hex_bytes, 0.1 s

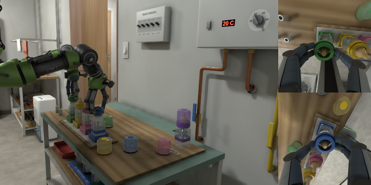R -170 242 910, -1 100 -1, -48 -1 -88, 47, tips 0 -32 145, 12 32 147, -12 32 147. L -343 242 1152, 0 100 2, 58 2 -82, 48, tips 0 33 145, 12 -32 146, -12 -32 147. Base. Camera 400, 0 18 98, 100 -2 0

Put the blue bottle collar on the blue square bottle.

8067FC8247EC80F74FBD28008008008008008008008008008068058267F9801741BC9800800800800800800800800800800800800
